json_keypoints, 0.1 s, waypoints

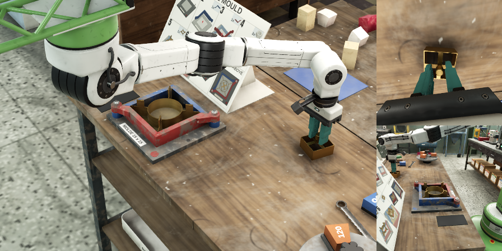R 955 -91 53, 1 0 -100, -3 100 0, 28. Base. Camera -93 -952 1164, 45 63 -63, 81 -58 -1
{"arm": {"points": [954.3, -91.7, 172.9, 955.8, -115.2, 52.8, 954.3, -67.7, 52.9]}, "base": [0.0, 0.0, 0.000]}

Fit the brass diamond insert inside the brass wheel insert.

{"arm": {"points": [955.2, -91.4, 170.4, 955.8, -115.2, 50.4, 954.7, -67.7, 50.4]}, "base": [0.0, 0.3, 0.000]}
